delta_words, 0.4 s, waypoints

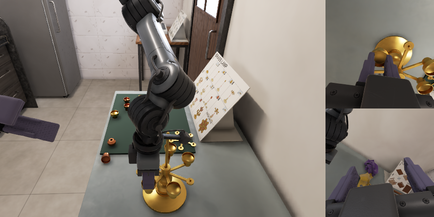R -167 167 212, 98 17 -10, 7 -79 -61, 94. L -23 452 345, 0 100 0, -6 0 100, 22. Base. Camera 597, 2 55 84, 100 -3 0

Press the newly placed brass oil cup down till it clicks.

R right 0 tipaway 0 L down 15 B500500500
